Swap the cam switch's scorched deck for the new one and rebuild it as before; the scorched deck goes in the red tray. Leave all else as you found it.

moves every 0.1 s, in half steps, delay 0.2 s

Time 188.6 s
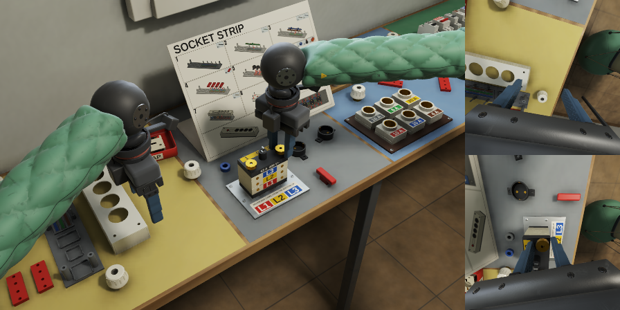C542 R520665432500600500581500441033e646612430 L454652383500600500557500418080e404614268

R503498499500386500500
R503498499500384500500e488530508
R503498499500384500500
R503496499500386500500
R503498499500392500479e487524506
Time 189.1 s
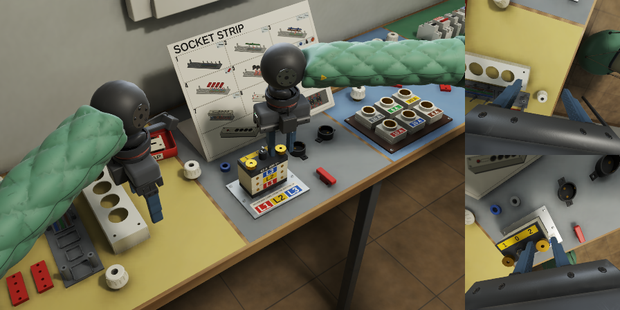C542 R520665432500600500591500541033e646618431 L454652383500600500557500418080e404614268

R503498499500432500500
R503496499500474500500
hold
hold
hold
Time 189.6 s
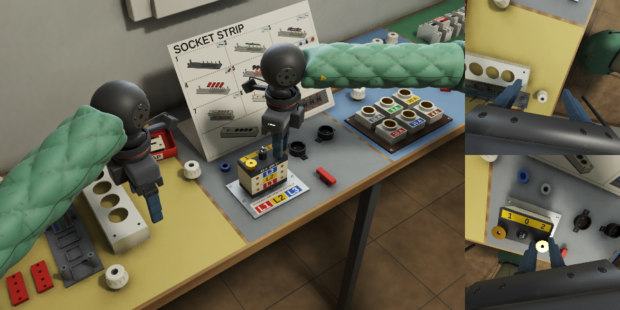C542 R519665432500600500541500591022e646622432 L454652383500600500557500418080e404614268

R503496499500548500500
R503498499500594500500
R503496499500612500500e493484497
R503496499500616500500
R503496499500616500500
